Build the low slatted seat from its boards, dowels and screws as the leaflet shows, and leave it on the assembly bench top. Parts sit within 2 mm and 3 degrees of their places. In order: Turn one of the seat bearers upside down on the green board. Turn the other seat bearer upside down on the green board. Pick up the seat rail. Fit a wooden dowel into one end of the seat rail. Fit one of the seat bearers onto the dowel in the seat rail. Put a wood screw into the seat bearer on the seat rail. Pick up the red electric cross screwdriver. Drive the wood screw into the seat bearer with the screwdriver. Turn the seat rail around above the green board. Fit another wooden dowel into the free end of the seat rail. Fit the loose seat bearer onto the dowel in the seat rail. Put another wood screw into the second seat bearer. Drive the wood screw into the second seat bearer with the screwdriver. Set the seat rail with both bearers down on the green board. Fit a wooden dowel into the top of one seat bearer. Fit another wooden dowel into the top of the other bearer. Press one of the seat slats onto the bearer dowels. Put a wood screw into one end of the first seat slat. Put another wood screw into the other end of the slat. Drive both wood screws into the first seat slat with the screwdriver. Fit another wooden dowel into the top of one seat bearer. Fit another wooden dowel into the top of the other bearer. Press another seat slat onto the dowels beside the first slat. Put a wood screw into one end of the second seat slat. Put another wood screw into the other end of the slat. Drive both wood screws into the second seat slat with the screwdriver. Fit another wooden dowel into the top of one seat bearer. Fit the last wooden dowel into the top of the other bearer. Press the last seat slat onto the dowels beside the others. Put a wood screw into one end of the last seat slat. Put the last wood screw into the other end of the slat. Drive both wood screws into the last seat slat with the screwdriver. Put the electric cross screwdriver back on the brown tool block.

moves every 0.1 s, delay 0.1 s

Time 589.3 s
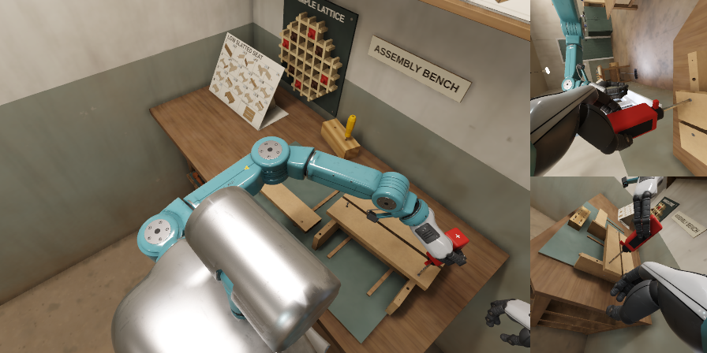C550 R631687294500600501471499596017t515531624i524563625m506563625e603652214 L608667335574563524471498596036t513478623i522427626m505429625e503637376

hold
L500516500
hold
hold
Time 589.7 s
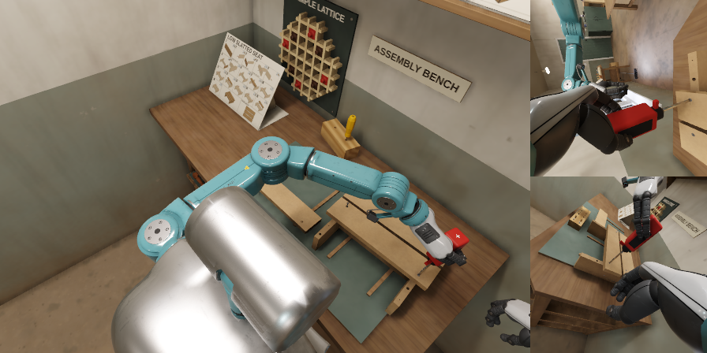C550 R631687294500600501471499596017t515531624i524563625m506563625e603652214 L608667335574563524471498596036t513478623i522427626m505429625e503637376

hold
hold
hold
hold
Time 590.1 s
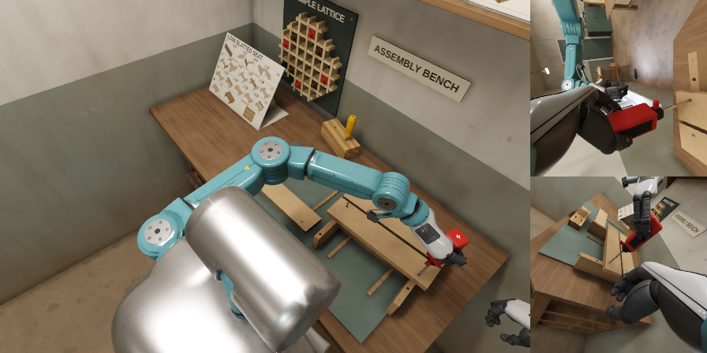C550 R631687294500600501471499596017t515531624i524563625m506563625e603652214 L608667335574563524471498596036t513478623i522427626m505428625e503637376

hold
hold
hold
hold
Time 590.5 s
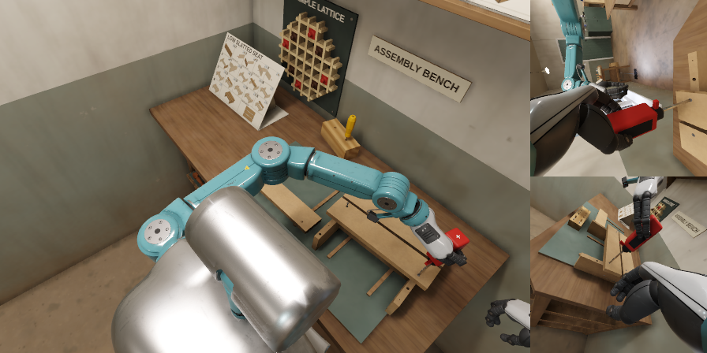C550 R631687294500600501471499596017t515531624i524563625m506563625e603652214 L608667335574563524471498596036t513478623i522427626m505428625e503637376

hold
hold
hold
L499511500
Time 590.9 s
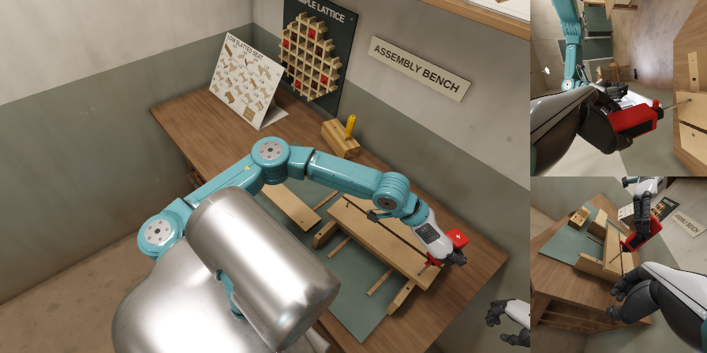C550 R631687294500600501471499596017t515531624i524563625m506563625e603652214 L608667335574563524471498596036t513478623i522427626m505428625e503637376

L498505500
L498500500
L499496501
L500491500
